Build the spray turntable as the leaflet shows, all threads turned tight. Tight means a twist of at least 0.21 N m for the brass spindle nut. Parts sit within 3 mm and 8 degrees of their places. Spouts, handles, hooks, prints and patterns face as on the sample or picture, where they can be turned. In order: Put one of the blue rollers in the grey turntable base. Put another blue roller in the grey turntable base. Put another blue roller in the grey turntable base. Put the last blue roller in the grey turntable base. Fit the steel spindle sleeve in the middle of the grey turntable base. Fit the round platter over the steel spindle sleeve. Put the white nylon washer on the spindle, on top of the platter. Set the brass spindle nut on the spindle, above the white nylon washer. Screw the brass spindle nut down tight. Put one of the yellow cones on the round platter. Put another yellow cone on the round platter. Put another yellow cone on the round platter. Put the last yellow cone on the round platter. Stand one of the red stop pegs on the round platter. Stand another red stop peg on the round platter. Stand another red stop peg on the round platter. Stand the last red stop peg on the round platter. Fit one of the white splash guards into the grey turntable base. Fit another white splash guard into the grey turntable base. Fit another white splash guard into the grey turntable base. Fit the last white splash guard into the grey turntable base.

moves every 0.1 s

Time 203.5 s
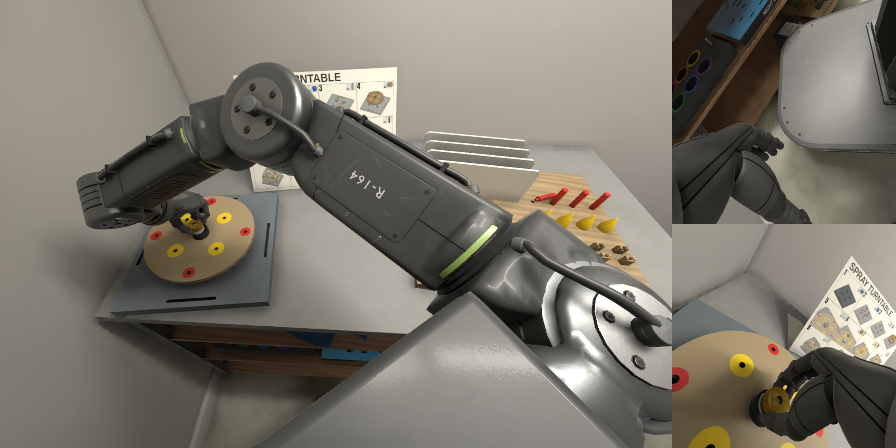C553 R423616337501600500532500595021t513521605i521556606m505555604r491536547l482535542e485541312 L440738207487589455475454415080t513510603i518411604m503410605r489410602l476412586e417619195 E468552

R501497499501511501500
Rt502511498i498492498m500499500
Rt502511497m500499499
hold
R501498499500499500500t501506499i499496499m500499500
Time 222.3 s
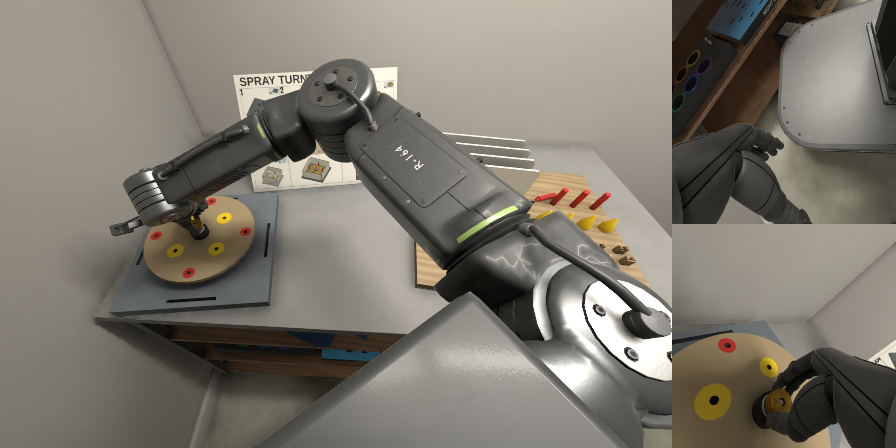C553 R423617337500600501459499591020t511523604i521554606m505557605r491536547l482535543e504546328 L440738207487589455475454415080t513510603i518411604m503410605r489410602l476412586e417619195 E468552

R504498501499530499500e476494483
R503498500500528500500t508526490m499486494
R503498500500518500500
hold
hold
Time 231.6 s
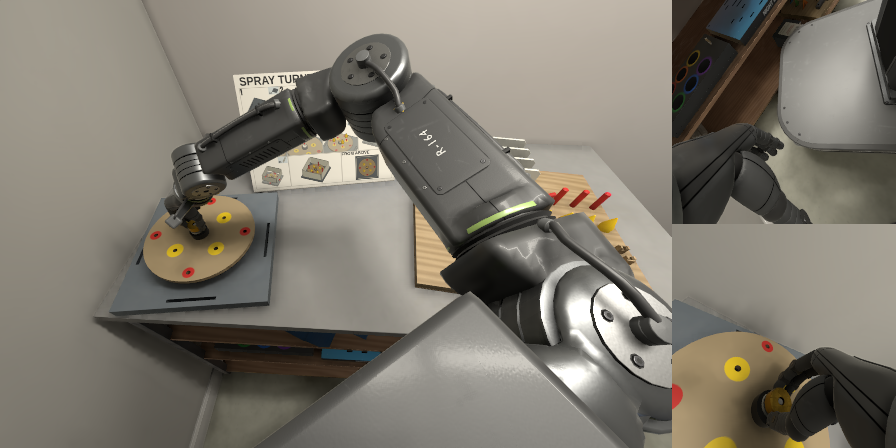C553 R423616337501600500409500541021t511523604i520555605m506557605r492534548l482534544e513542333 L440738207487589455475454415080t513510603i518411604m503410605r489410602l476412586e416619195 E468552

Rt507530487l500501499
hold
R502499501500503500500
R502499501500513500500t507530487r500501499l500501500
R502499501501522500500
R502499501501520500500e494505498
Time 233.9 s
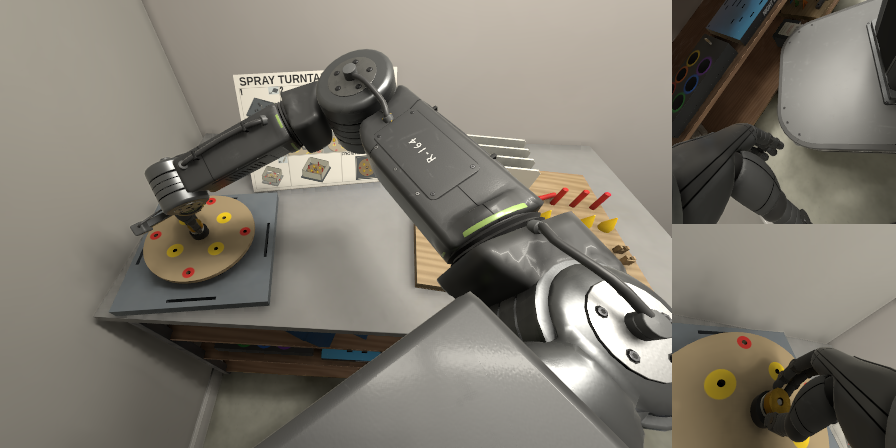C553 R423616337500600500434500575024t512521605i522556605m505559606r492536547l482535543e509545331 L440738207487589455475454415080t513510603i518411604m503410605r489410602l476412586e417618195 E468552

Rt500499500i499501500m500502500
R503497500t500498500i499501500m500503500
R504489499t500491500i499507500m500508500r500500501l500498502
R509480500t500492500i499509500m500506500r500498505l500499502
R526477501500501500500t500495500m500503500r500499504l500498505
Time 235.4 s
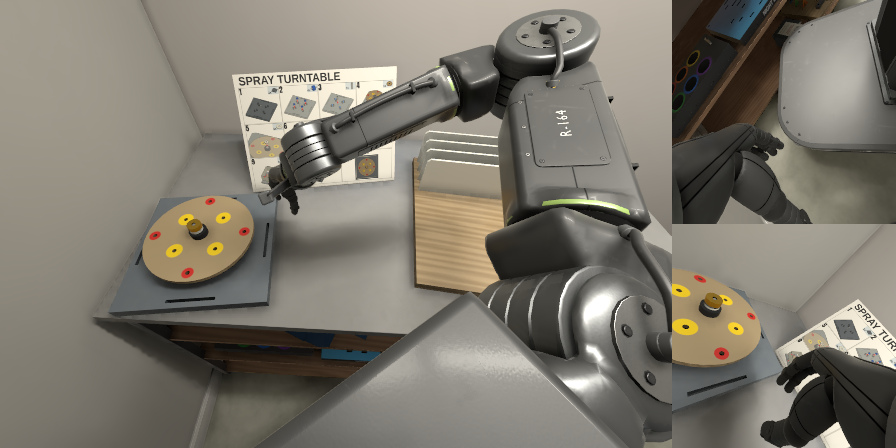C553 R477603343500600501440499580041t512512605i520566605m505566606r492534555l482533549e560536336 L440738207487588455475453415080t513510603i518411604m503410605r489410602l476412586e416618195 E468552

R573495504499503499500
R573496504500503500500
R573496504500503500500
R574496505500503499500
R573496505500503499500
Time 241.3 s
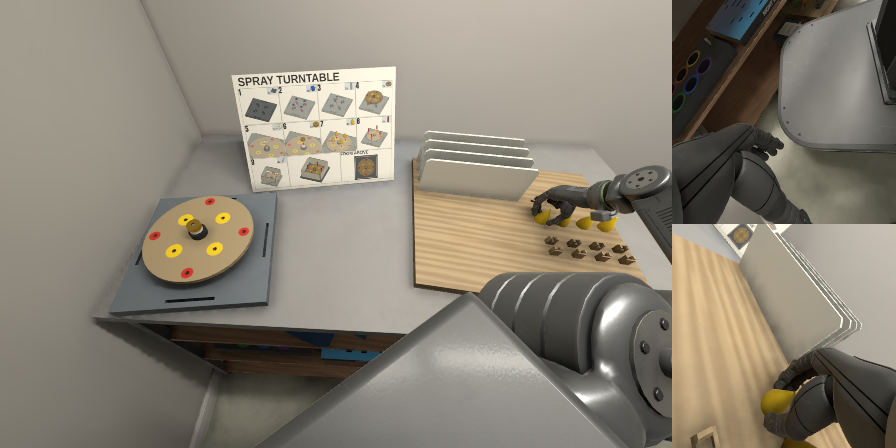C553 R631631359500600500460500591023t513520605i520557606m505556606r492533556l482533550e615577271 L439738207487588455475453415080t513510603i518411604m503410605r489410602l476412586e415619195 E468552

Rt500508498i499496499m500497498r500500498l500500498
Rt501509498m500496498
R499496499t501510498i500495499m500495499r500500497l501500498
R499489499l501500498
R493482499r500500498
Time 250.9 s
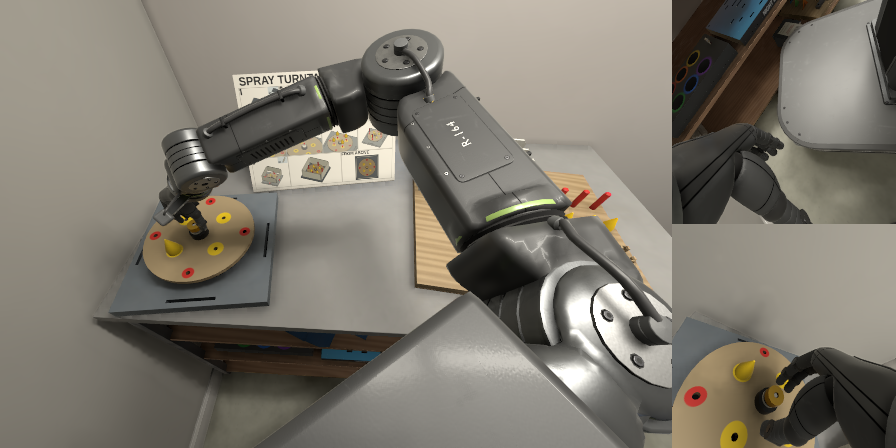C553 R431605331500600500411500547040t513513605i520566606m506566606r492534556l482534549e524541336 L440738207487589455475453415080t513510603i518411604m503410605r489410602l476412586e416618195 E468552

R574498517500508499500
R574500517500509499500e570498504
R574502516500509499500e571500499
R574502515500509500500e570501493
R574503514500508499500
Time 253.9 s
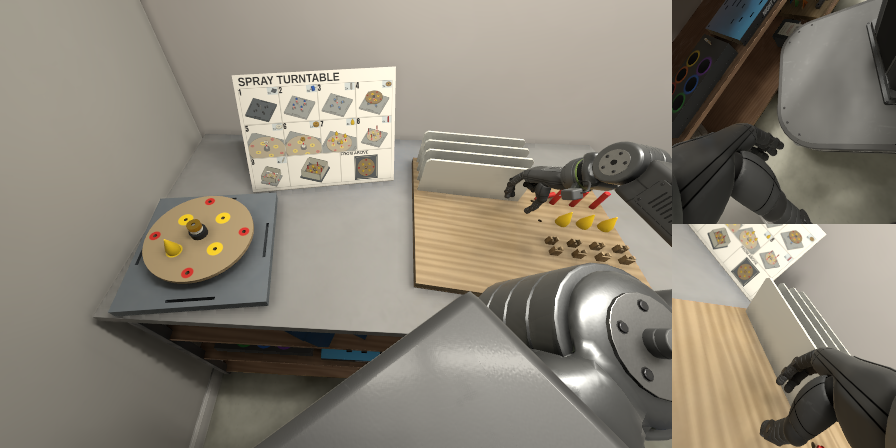C553 R610616358500600500463500593040t513513605i520566606m506566606r492534556l482534549e618570263 L439738207487588455475453415080t513510603i518411604m503410605r489410602l476412586e415619195 E468552

R573506498500508499500
R573506498500509499500
R567505498500508499500
R556503498500507499500
R539502498
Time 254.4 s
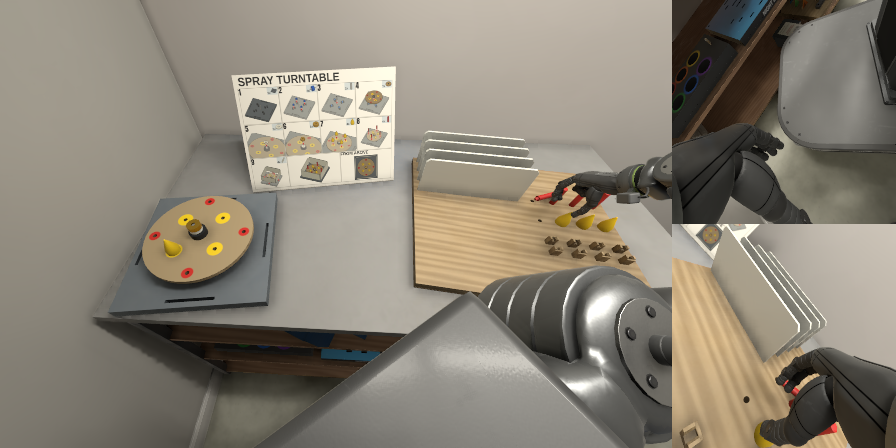C553 R636619357499600500473500596040t513513605i520566606m506566606r492534556l482534549e617572268 L439738207487588455475453415080t513510603i518411604m503410605r489410602l476412586e415619195 E468552

R522500499500503499500
hold
R502499500
hold
hold
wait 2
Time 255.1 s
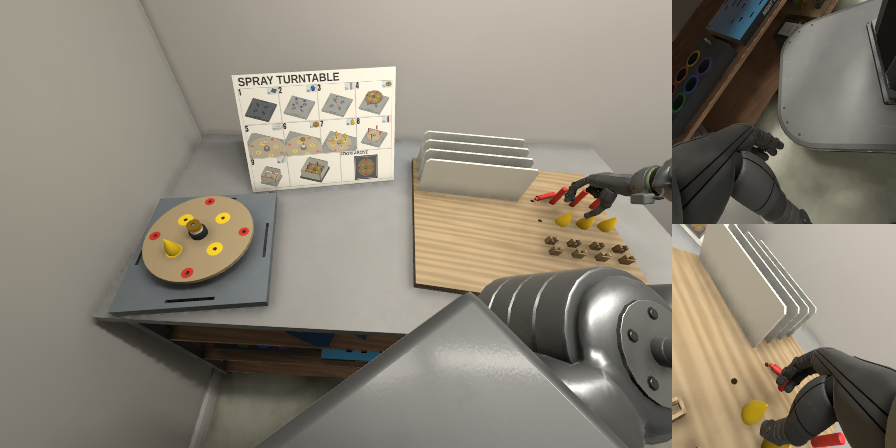C553 R644619357500600500476500597040t513513605i520566606m506566606r492534556l482534549e617571271 L439738207487588455475453415080t513510603i518411604m503410605r489410602l476412586e415619195 E468552

R498499500
R497499500
hold
hold
R499499499
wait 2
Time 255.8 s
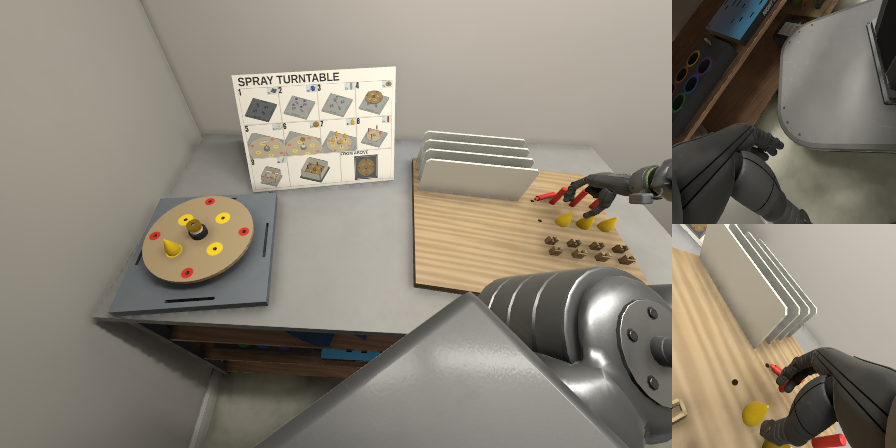C553 R644619357500600500476500597040t513513605i520566606m506566606r492534556l482534549e617571270 L439738207487588455475453415080t513510603i518411604m503410605r489410602l476412586e415619195 E468552

R499508499
R499517499
R499523499500499500500
R499525499
R499523499
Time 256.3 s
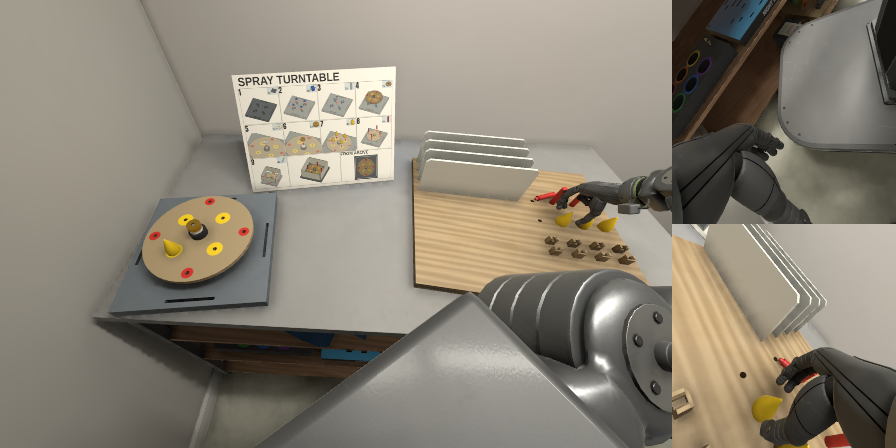C553 R644627357500600500475500597040t513513605i520566606m506566606r492534556l482534549e616574271 L439738207487588455475453415080t513510603i518411604m503410605r489410602l476412586e415619195 E468552

R499520499
R499514499
hold
hold
hold
hold
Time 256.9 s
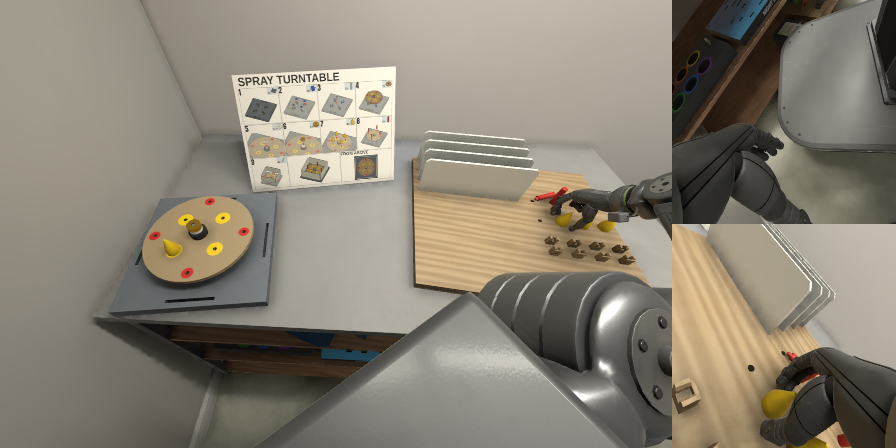C553 R644631357500600500475500597040t513513605i520566606m506566606r492534556l482534549e616576272 L439738207487588455475453415080t513510603i518411604m503410605r489410602l476412586e415619195 E468552

Rt500503500i500496500m500496500l501499501
Rt500509500i500491500m500494500
Rt500511500i500494500m500494500
Rt500505499i500493499m500493499
Ri499497499m500498499
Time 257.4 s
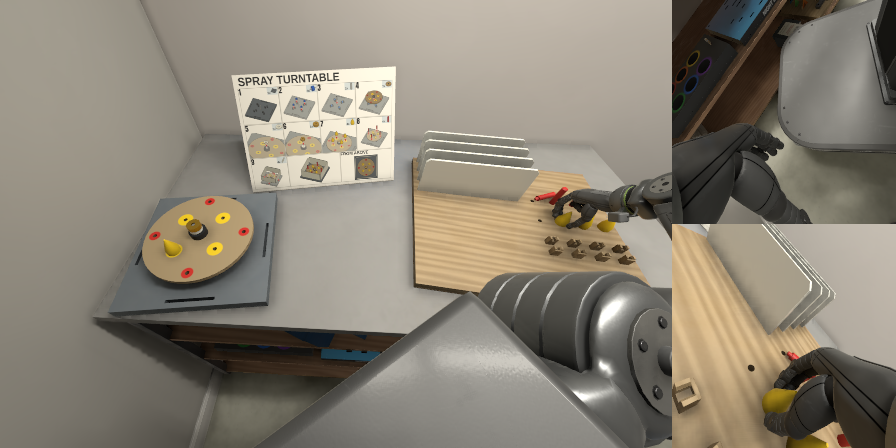C553 R644631357500600500475500597025t513521605i520558606m506559606r492534556l482533550e615576272 L439738207487588455475453415080t513510603i518411604m503410605r489410602l476412586e415619195 E468552

Rt500504499i499496499m500497499r500500499l500500499
Rt501510498i499496499m499497499r500500497l500500498
hold
R500498499i500495499m500497499l501500498
R500493499m500496499r500500498l501500498
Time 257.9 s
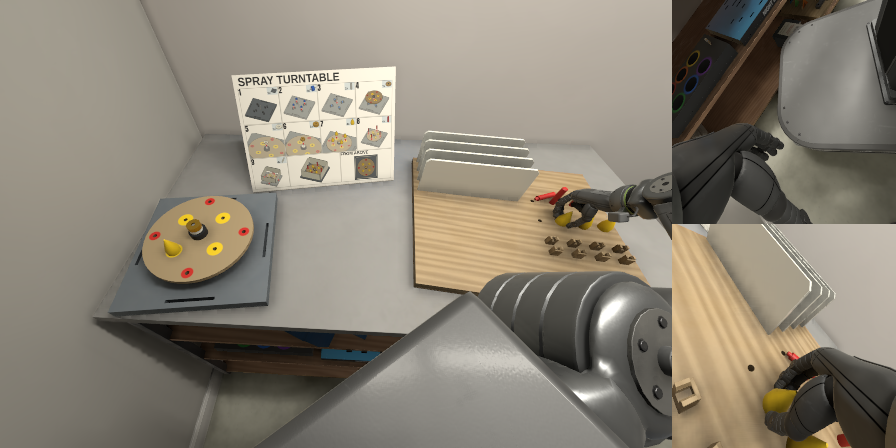C553 R644631357500600500475500597022t513522604i520557605m505557605r492534553l482533548e615576272 L439738207487588455475453415080t513510603i518411604m503410605r489410602l476412586e415619195 E468552

R497486500t500508498r500500498
R486482499500498500500r500500498l500500498
R472481499500496500500
R455483498500493500500r500500498l500500498
R441485498500491500500
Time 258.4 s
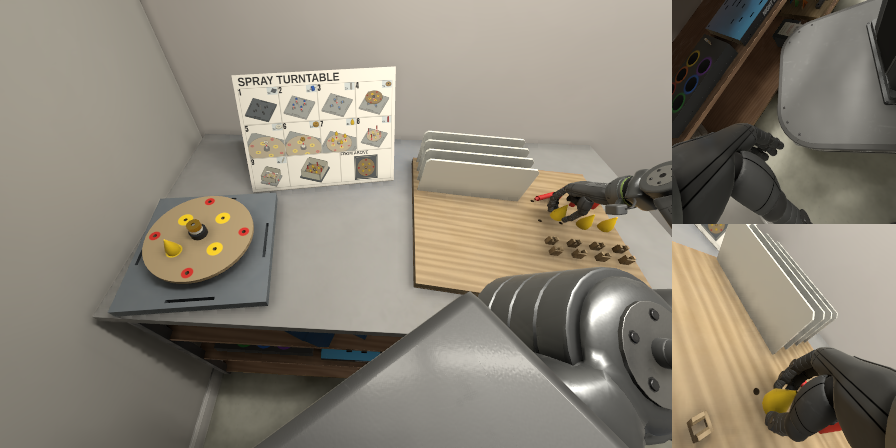C553 R634625357501600500471500596022t512522604i521557605m505557605r492534550l482533545e617574268 L439738207487588455475453415080t513510603i518411604m503410605r489410602l476412586e415619195 E468552

R432487498500490500500e501498481
R429489497500490501500r500501498l500501499
R427491497500489501500
R427492497500489501500
R427493498500489501500
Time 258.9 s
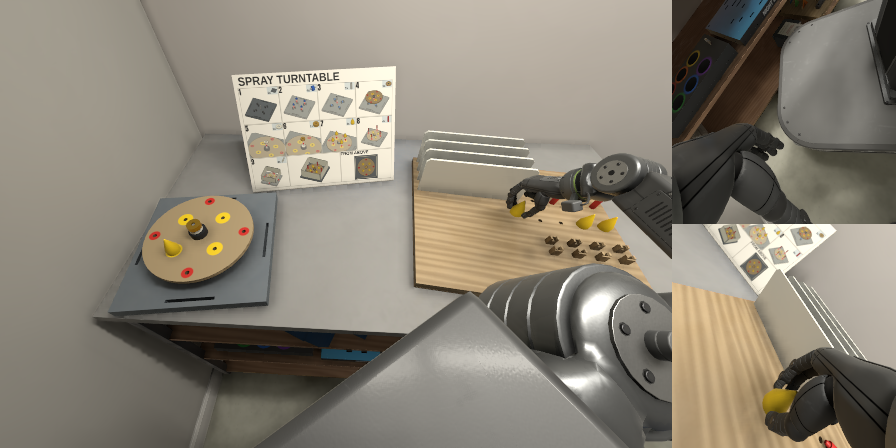C553 R606621356501600500457500590022t512522604i521557605m505557605r492534548l482534544e617571262 L439738207487588455475453415080t513510603i518411604m503410605r489410602l476412586e415618195 E468552

R426493498500489501500e501496506
R426494498500489501500e500499512
R426494497500489501500
R427494497500489501500
R427495497500489501500e500494526
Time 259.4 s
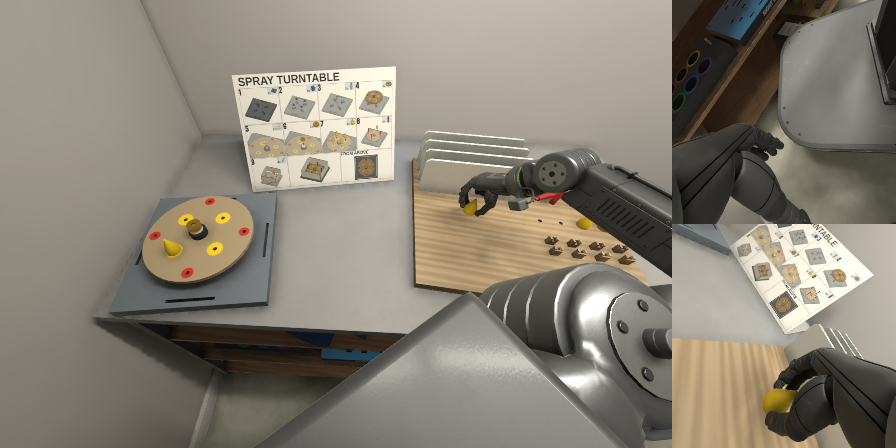C553 R577619355501600500444500583022t512522604i521557605m505557605r492534548l482534544e618570267 L439738207487588455475453415080t513510603i518411604m503410605r489410602l476412586e415619195 E468552

R427495498500489501500e498495533
R427495498500489501500e497494537
R427495498500489501500e494491544
R427495497500489501500e491488549
R427495497500489500500
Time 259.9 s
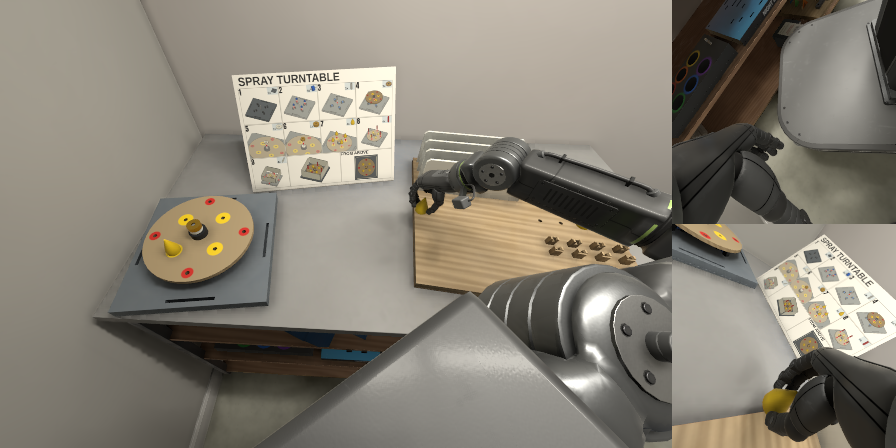C553 R547617353500600500432500574022t512522604i521557605m505557605r492534548l482534544e616566282 L439738207487588455475453415080t513510603i518411604m503410605r489410602l476412586e416618195 E468552

R428495497500489500500
R428496497500489500500
R428496497500489501500
R427496497500489501500
R427496497501489501500
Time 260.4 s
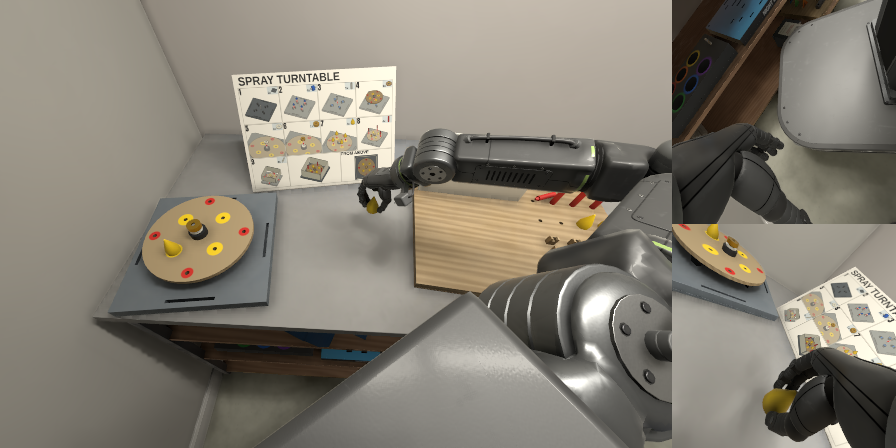C553 R521616352501600500423501564022t512522604i521557605m505557605r492534548l482534544e606556307 L439738207487588455475453415080t513510603i518411604m503410605r489410602l476412586e415618195 E468552

R427496497501489501500
R427496497500489501500e444482553
R427495497500489501500
R427495497500489501500
R427495497500489501500
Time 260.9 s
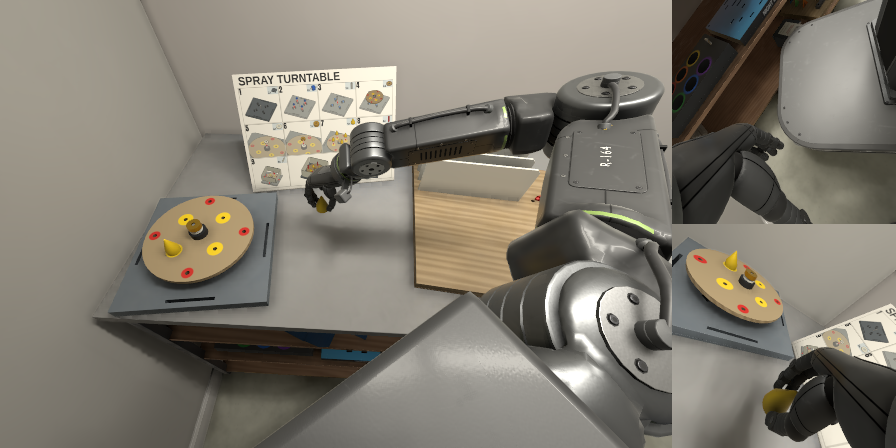C553 R489614351501600500413501549022t512522604i521557605m505557605r492534548l482534544e583548328 L440738207487588455475453415080t513510603i518411604m503410605r489410602l476412586e416618195 E468552

R427495497501489501500
R428495497501490501500e432491525
R428495498501490501500
R428495498500490501500
R427495498500489501500
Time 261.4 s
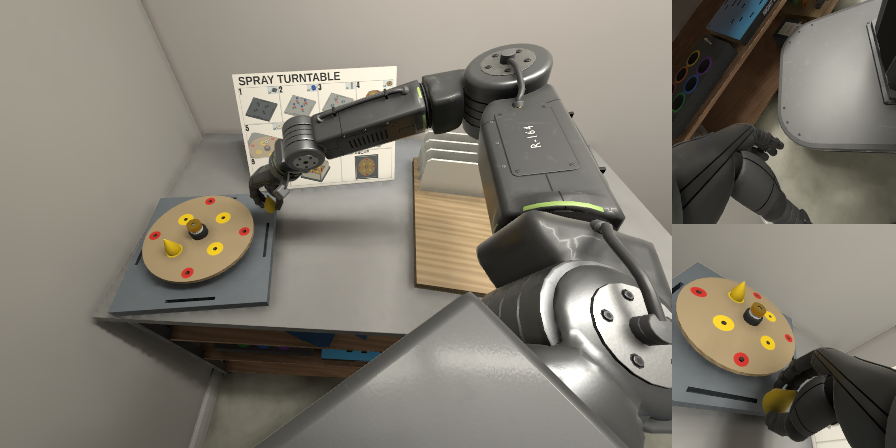C553 R460613350501600500407501536022t512522604i521557605m505557605r492534548l482534544e556545338 L440738207487588455475453415080t513510603i518411604m503410605r489410602l476412586e416618195 E468552

R427495498500489501500
R430495498501490501500e432503500
R439495498501491501500e440505497
R452495499501493501500t501508498i498495499m500496498r500501499l500501499e454505495
R470496499e472505496
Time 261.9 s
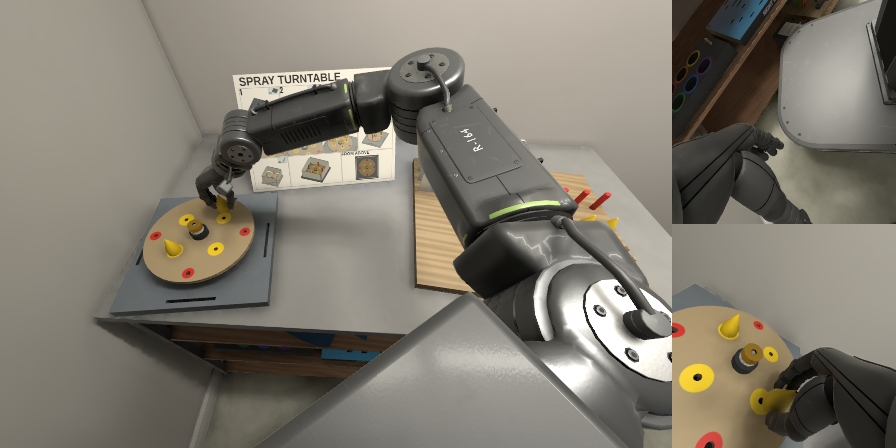C553 R437612348501600500403501524022t512522604i520557605m505557605r492535548l482534543e531546338 L440738207487589455475453415080t513510603i518411604m503410605r489410602l476412586e417619195 E468552

R485498500e485502497
hold
hold
hold
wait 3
R503499500
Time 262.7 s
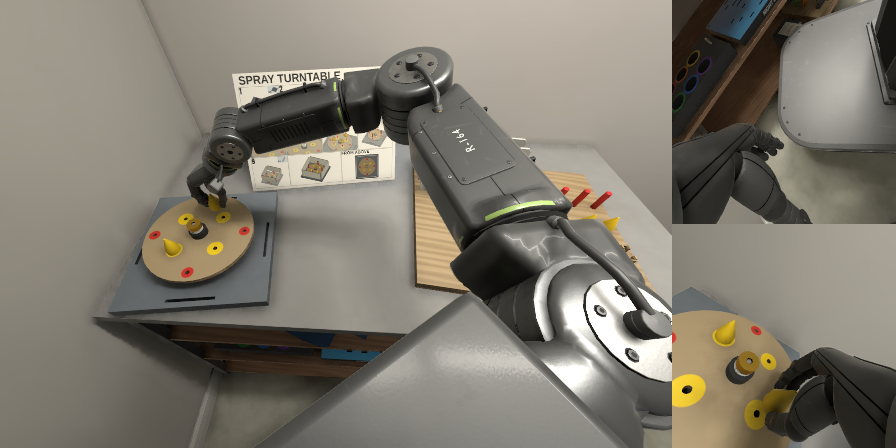C553 R432611349500600500403500523022t513522604i519557605m505556604r492535547l482535543e527546337 L440737207487589455475453415080t513510603i518411604m503410605r489410602l476412586e416618194 E468552

hold
hold
hold
hold
R502508499499500502500
R503516498499500503500
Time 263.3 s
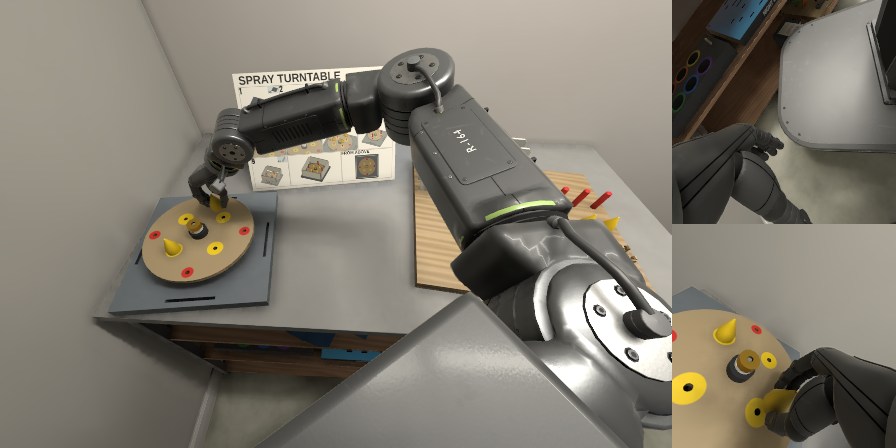C553 R433612349499600500403499523022t513522604i519557605m505556604r492535547l482535543e527546338 L440737207487589455475453415080t513510603i518411604m503410605r489410602l476412586e416618195 E468552

R503520498499500503500
R502518499
R501514499
R500510500
R500508500t500508499i500495499r499501500
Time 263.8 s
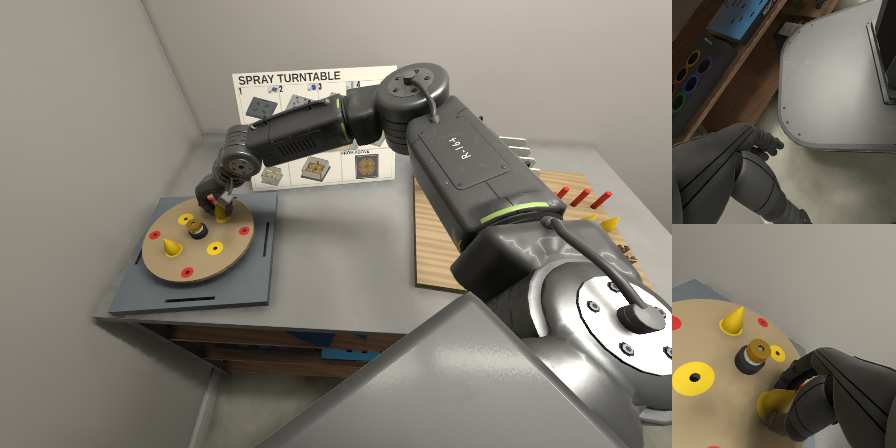C553 R433618348497600499403497523022t513522604i519557605m505556604r492535547l482535543e528551338 L440737207487589455475453415080t513510603i518411604m503410605r489410602l476412586e416618194 E468552

R501507499
R501505499
hold
hold
hold
Rt500504499i500498500m500498500
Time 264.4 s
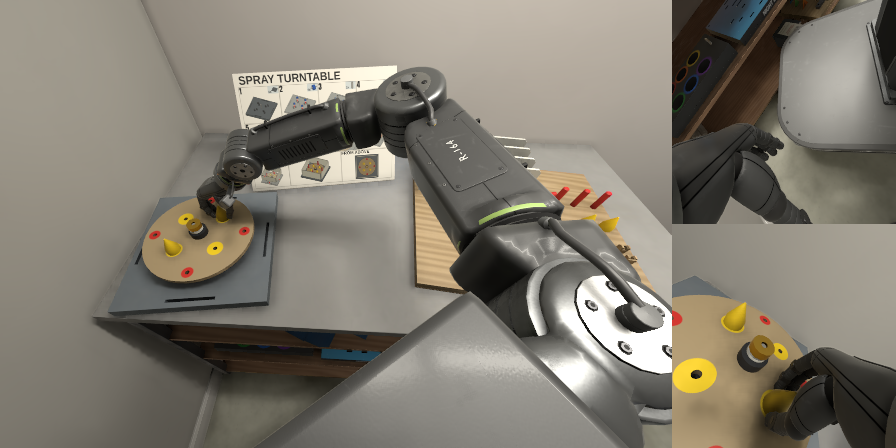C553 R433620348497600499403497523022t512521605i520556605m505556604r491536547l482535543e527552338 L440737207487589455475453415080t513510603i518411604m503410605r489410602l476412586e416618195 E468552

R501499499t501500500i500499500m500499500
Rt500499500i500501500m500501500
Rt500498500i500502500m500502500
R501498500t500498500i500503500m500503500
R501496500t500497500i500503500m500503500
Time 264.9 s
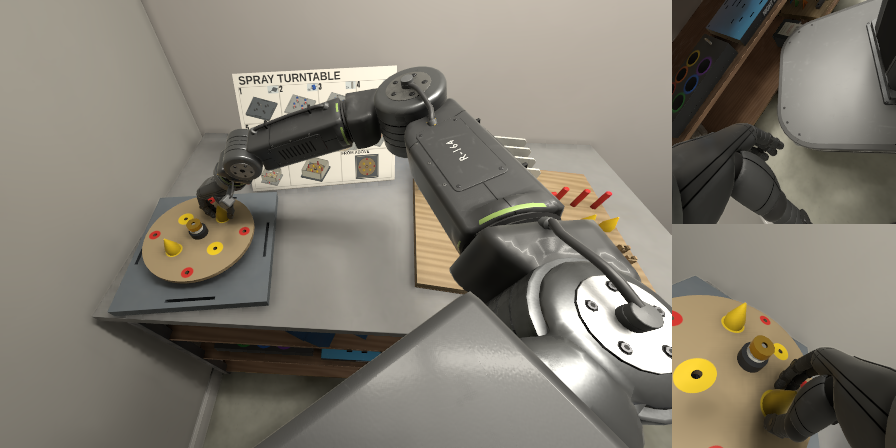C553 R433620348497600499403497523026t512519605i520558606m505558605r491536547l482535543e527552338 L440737207487589455475453415080t513510603i518411604m503410605r489410602l476412586e416618194 E468552

R501487499t500493500i500507500m500507500r500498502l500499503
R501478499t500494500m500505500r500498503
R502469499m500504500r500499505l501499505
R506466499r500500504l500500503e508480500
R522467499500503500500r500500504l500500502
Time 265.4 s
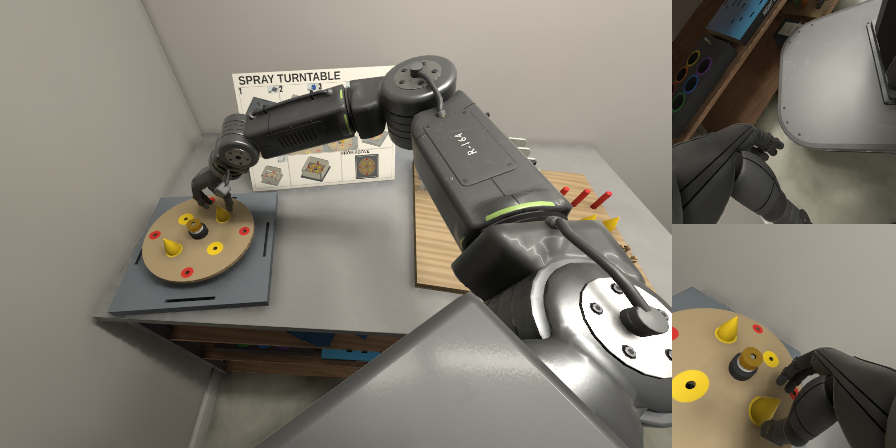C553 R433613348497600499403497523040t512513605i520566606m505565605r491534551l482534547e529548338 L440737207487589455475453415080t513510603i518411604m503410605r489410602l476412586e416618194 E468552

R542473500500507500500r500499503l500500501
R559481500500511500500r500500502l500500501
R570488500500513500500
R574493499500514499500l501500501
R575496499499514499500e570498489
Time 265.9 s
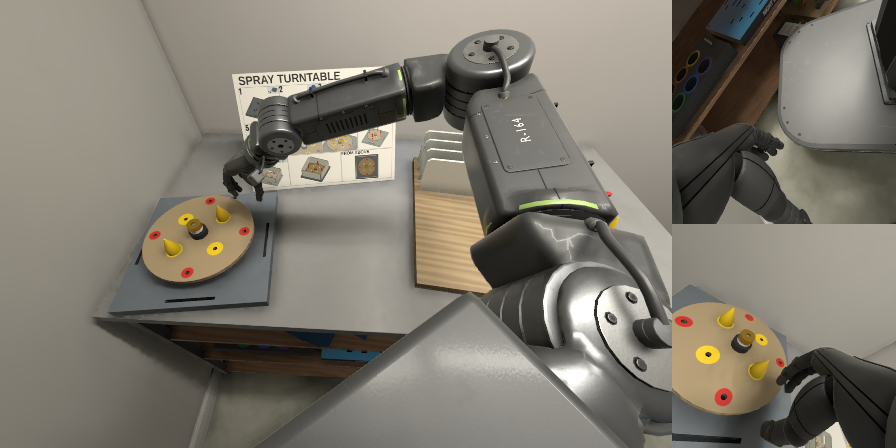C553 R455604349497600500407497536040t512512605i520566606m505566605r491534555l482534549e551541338 L440738207487589455475453415080t513510603i518411604m503410605r489410602l476412586e416618194 E468552

R576499499499514499500e569503484
R576501499499514499500e571505478
R576502499500514499500l500499501
R576504499500514499500
R575504499500514499500
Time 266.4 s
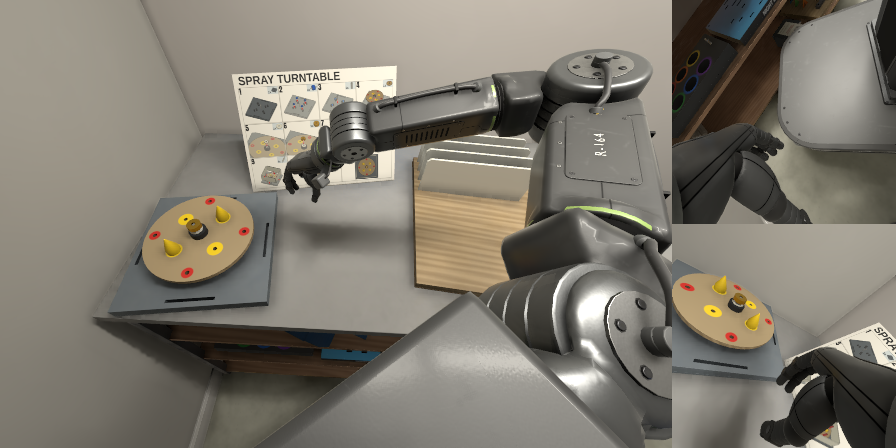C553 R485604350497600501416497554040t512512605i520566606m505566605r491534555l482533550e580544330 L440738207487588455475453415080t513510603i518411604m503410605r489410602l476412586e416618195 E468552

R575505500499514499500
R575505500499514499500
R576505500499514499500
R576505499500514499500
R576506499500514499500
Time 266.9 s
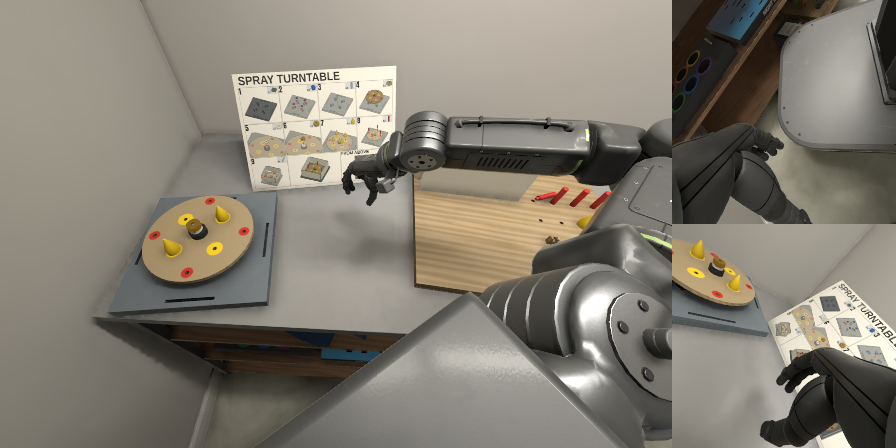C553 R516606351497600501428497569040t512512605i520566606m505566605r491534555l482533550e604555309 L439738207487588455475453415080t513510603i518411604m503410605r489410602l476412586e415618195 E468552

R576506499500514499500e535527433
R576507499500514498500e528524434
R575507499500514499500e521523435
R576507499499514499500e516518438
R576507500499514499500e511515443
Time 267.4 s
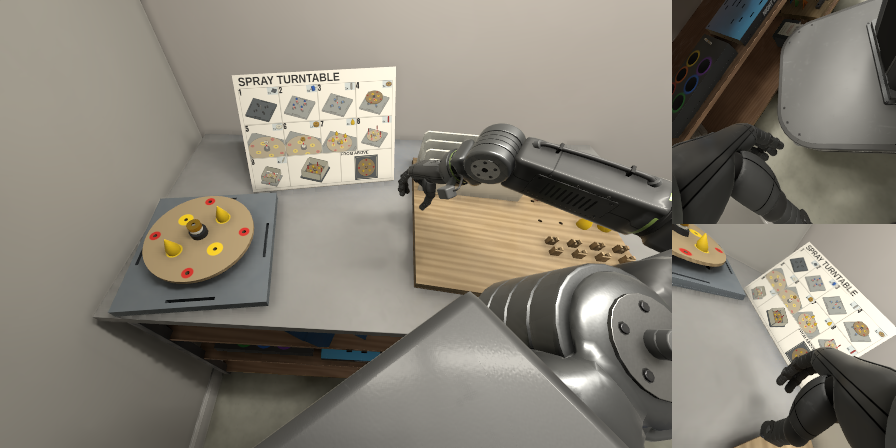C553 R543609352498600501441498581040t512512605i520566606m505566605r491534555l482533550e616565283 L439738207487588455475453415080t513510603i518411604m503410605r489410602l476412586e416619195 E468552

R576507499499514499500e507512447
R576507500500514499500e504508453
R575506500500514499500e502506458
R575507500500514498500e500505466
R575506500500514498500e499504472
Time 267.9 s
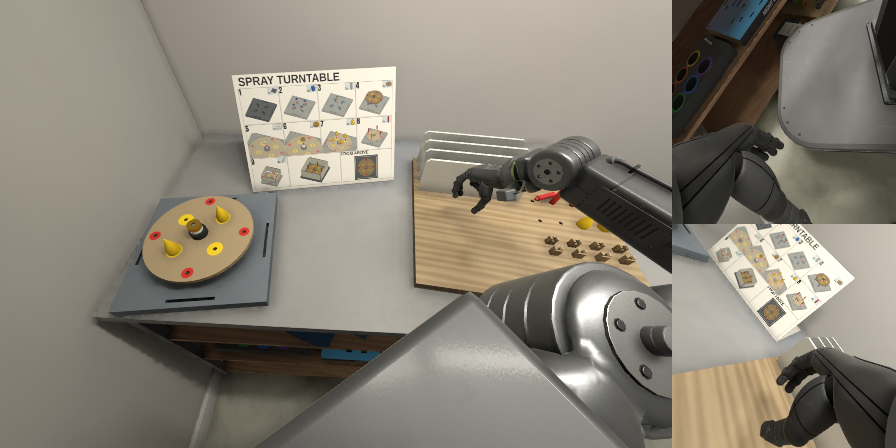C553 R576612353498600501459498591040t512512605i520566606m505566605r491534555l482533550e618568264 L439738207487589455475453415080t513510603i518411604m503410605r489410602l476412586e415619195 E468552

R575507500500514499500e499502476
R575506500500514499500e498504484
R575506500500514499500
R575506500500514499500
R575506500500514499500
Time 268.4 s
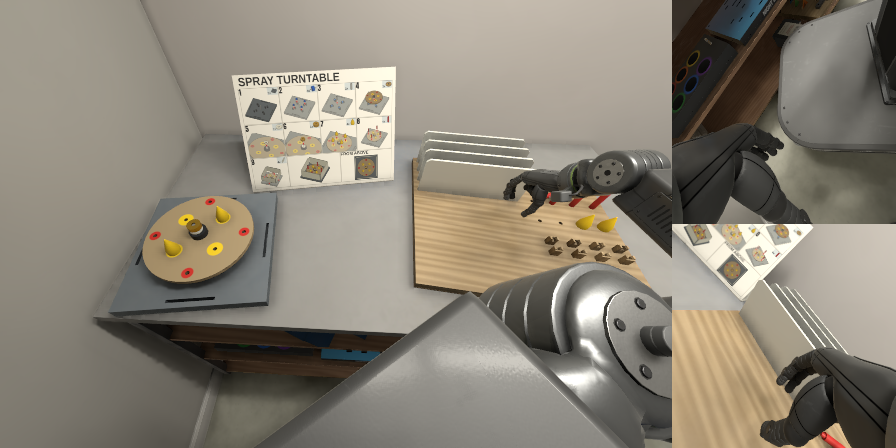C553 R607615354499600501478499597040t512512605i520566606m505566605r491534555l482533550e618570257 L439738207487588455475453415080t513510603i518411604m503410605r489410602l476412586e415619195 E468552

R575506500499514499500e500502505
R574506500500515499500e500504509
R574506500500515499500e500504513
R574506500500514498500e501501519
R572506501500514498500e500501523
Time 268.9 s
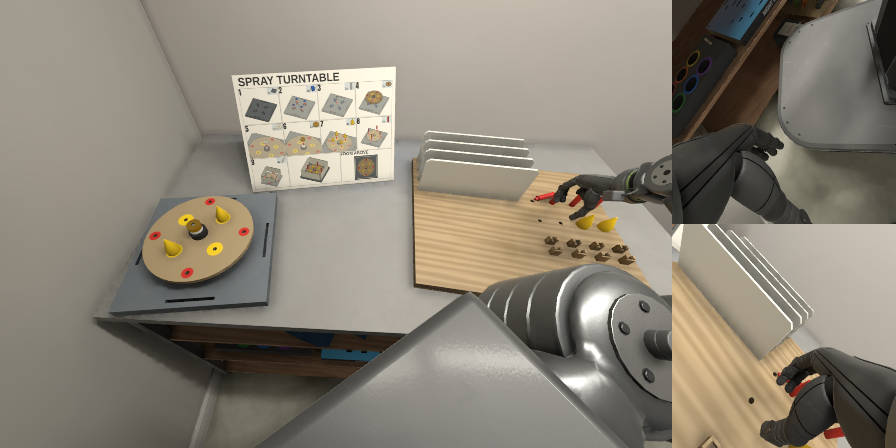C553 R637618355499600501497499600040t512512605i520566606m505566605r491534555l482533550e617571261 L439738207487588455475453415080t513510603i518411604m503410605r489410602l476412586e415619195 E468552

R562505501500512498500
R550504501500510499500
R531502500
R516500500
hold
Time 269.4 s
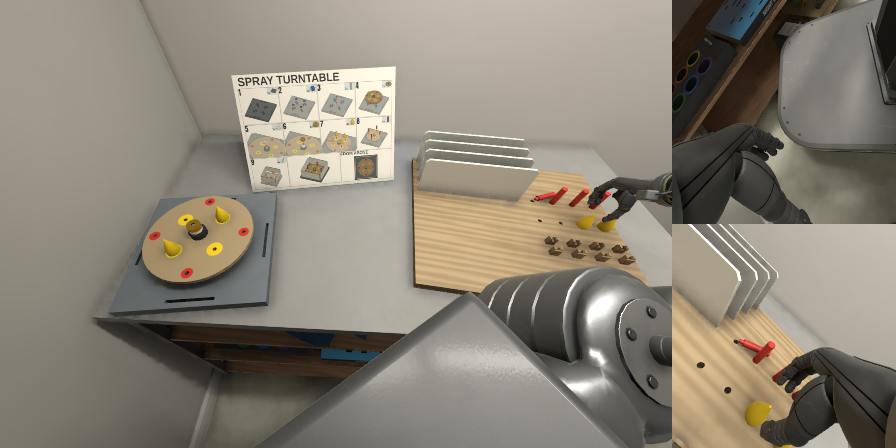C553 R655619355499600500509500600040t512512605i520566606m505566605r491534555l482533550e617571269 L439738207487588455475453415080t513510603i518411604m503410605r489410602l476412586e415619195 E468552

hold
hold
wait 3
R497499500
hold
hold
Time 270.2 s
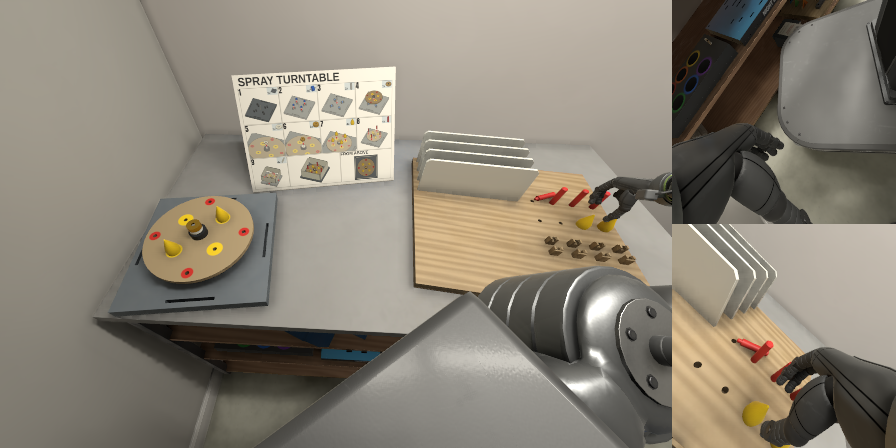C553 R656619355500600501510500600040t512512605i520566606m505566605r491534555l482533550e617571269 L439738207487588455475453415080t513510603i518411604m503410605r489410602l476412586e415619195 E468552

hold
hold
R499507499499500499500
R500516499
R500523500
R500525500
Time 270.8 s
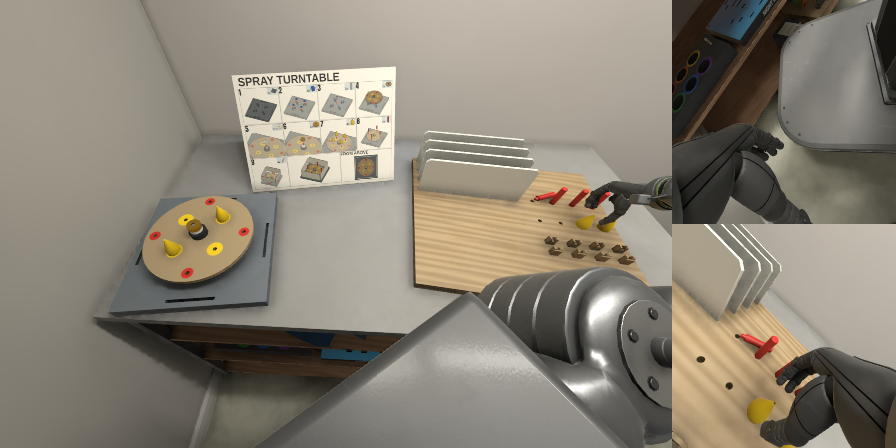C553 R656624355500600500510500600040t512512605i520566606m505566605r491534555l482533550e617572270 L439738207487589455475453415080t513510603i518411604m503410605r489410602l476412586e415619195 E468552

R499523500500501500500
R499520499
R499513499
R499507499
hold
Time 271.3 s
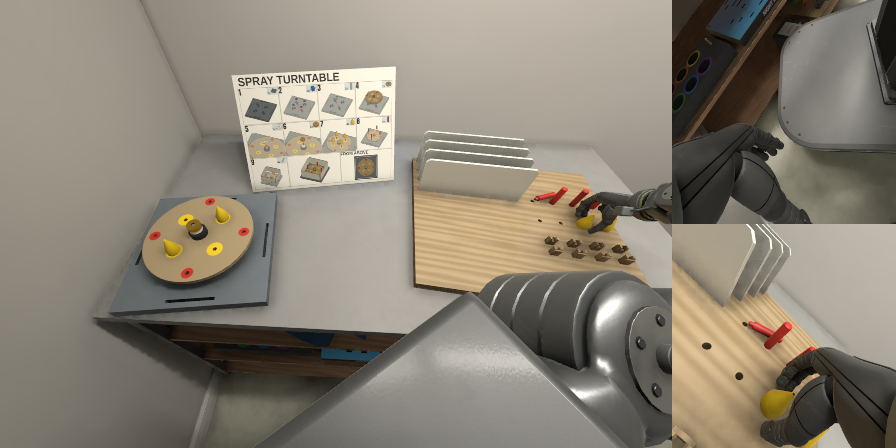C553 R656631355500600500511500599040t512512605i520566606m505566605r491534555l482533550e616575271 L439738207487588455475453415080t513510603i518411604m503410605r489410602l476412586e415619195 E468552

hold
hold
Rt500503500i500497500m500498501
Rt500509500i500491500m500492501
Rt500503500i500499500m500499500
Rt501508499i499496500m500497499r500500499l500500499
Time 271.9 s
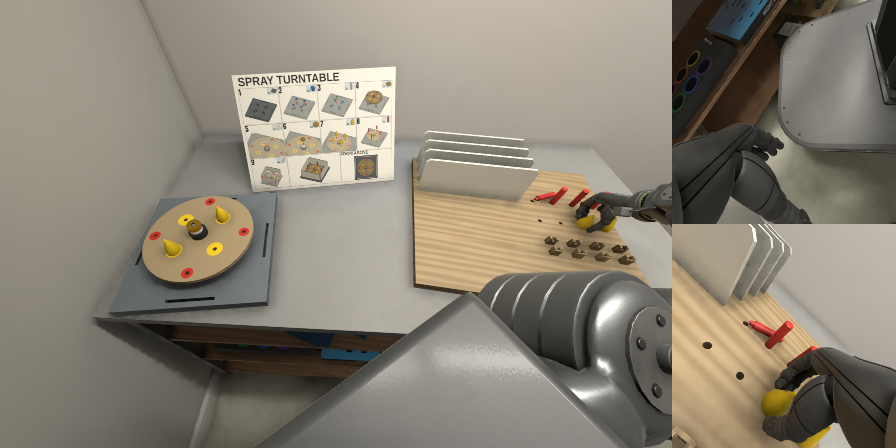C553 R656631355500600500511500599030t512518605i520560606m505561606r491534555l482533550e616576271 L439738207487588455475453415080t513510603i518411604m503410605r489410602l476412586e415619195 E468552

Rt500504500i500495500m500495500r500499500l501500500
Rt500505500m500495500
Rt500499500i500496500m500495500r500500501
Rt501504499i500497499m500500499
Rt501509498i499496499m500498499r500500498l500500498
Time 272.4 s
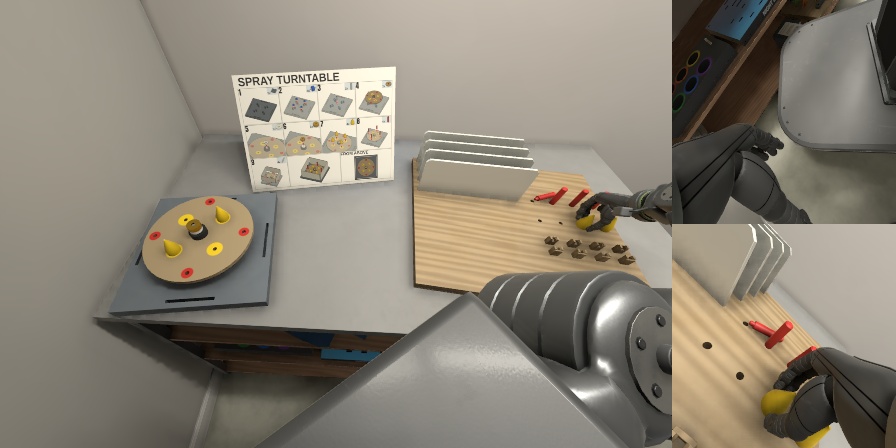C553 R656631355500600500511500599024t512520605i520557606m505557605r491534556l482533550e616576271 L439738207487588455475453415080t513510603i518411604m503410605r489410602l476412586e415619195 E468552

Rt501511498m500498499
R499498499t501510498i499494499m500497499r500500497
R499492499m500496499r500500498l501500498
R497486500500499500500i499493498r500500498
R486482499500497500500r500500498l501501498
